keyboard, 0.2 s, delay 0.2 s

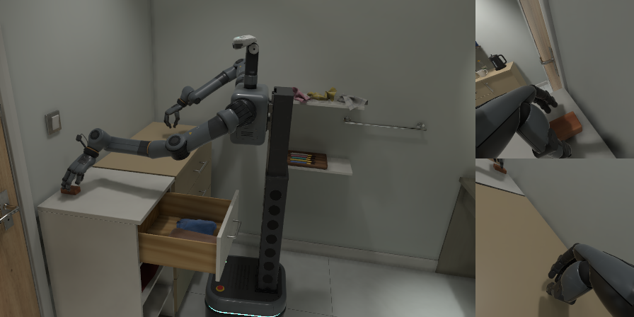R -363 698 2167, 0 100 -1, -97 -1 -25, 8, tips 17 35 123, 25 59 124, 6 59 124, -14 59 120. L -670 737 1436, -34 94 6, 19 0 98, 70, tips 17 -3 124, 28 -91 125, 6 -89 125, -13 -40 67. Base. Camera 1735, 2 38 92, 100 -5 0

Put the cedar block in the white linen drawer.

L> a1 f5 w1 x5 thumb 0 -1 0
